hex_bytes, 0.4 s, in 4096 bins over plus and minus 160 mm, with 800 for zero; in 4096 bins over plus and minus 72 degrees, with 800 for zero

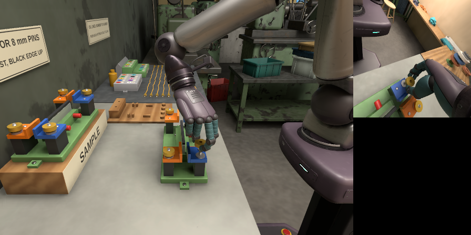R 62 290 457, 1 100 0, 54 0 -84, 22, tips 15 28 124, 24 65 125, 6 64 125, -10 43 56, -22 42 51. Base. Camera 408, 0 44 90, 100 -1 0

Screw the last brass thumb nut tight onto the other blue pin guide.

81D7F782B8067F5800ED0800800800800800800800800800800800800800800800800800800
